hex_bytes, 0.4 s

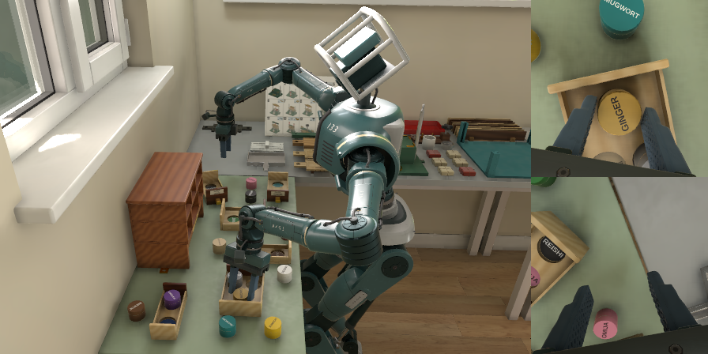R -146 729 1569, -1 100 0, 20 0 98, 56. L -53 807 869, -15 96 -26, -88 -1 48, 46. Base. Camera 851, 1 47 88, 100 -1 0

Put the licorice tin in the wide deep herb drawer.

8008008008008008007E58247FF78980080080094A800800800
